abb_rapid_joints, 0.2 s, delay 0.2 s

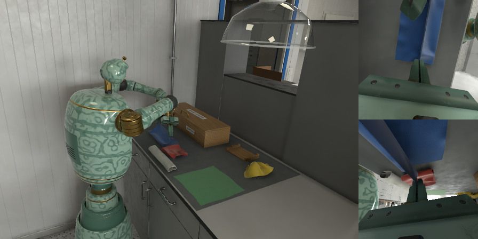R joints 108 -10 -126 56 -110 136 -68, 471 -64 974, -34 -54 -77, 92 -34 -17, 2. L joints 110 28 -117 71 -79 94 -100, 535 159 979, -27 -25 -93, -94 28 20, 2. Torso joints 317. Base. Camera -532 -1219 1644, 64 69 -34, 74 -67 5
T_ROB_R: MoveAbsJ [108.3,-10.3,-125.5,55.8,-110.1,135.6,-67.6], vmax, fine, tool0;
T_ROB_R: g_MoveTo 1.8;
T_ROB_L: MoveAbsJ [109.9,27.6,-116.6,71.1,-79.0,93.8,-99.7], vmax, fine, tool0;
T_ROB_L: g_MoveTo 1.7;
Set_torso [316.6];
Set_base [0.0,0.0,0.0];

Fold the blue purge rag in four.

T_ROB_R: MoveAbsJ [105.2,-10.8,-126.2,50.5,-110.5,133.0,-69.4], vmax, fine, tool0;
T_ROB_R: g_MoveTo 0.0;
T_ROB_L: MoveAbsJ [106.3,23.7,-116.7,63.0,-78.9,94.2,-103.6], vmax, fine, tool0;
T_ROB_L: g_MoveTo 0.4;
Set_base [0.0,0.1,0.0];
